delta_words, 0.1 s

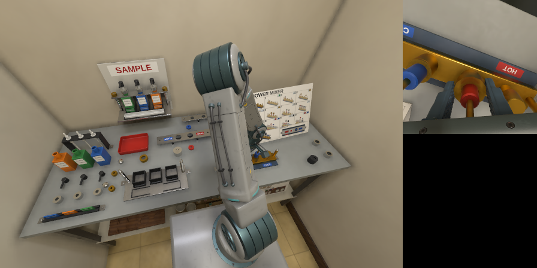R 212 670 424, 0 100 0, -79 0 -62, 42. Base. Head -12 49. Camera 736, 0 75 66, 100 0 0

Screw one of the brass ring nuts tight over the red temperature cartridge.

R left 1 down 1 cw 28 close 10 B500500500
